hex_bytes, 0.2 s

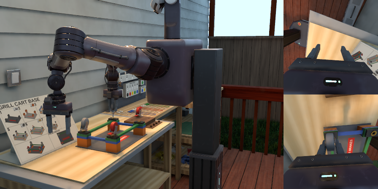R -179 413 1791, 0 100 0, 90 0 -43, 29. L -348 369 1202, 0 100 0, -98 0 22, 70. Base. Camera 564, 0 18 98, 100 0 0

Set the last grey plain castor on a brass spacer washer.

8057FA810800800800C608008008008008008005C0800800800
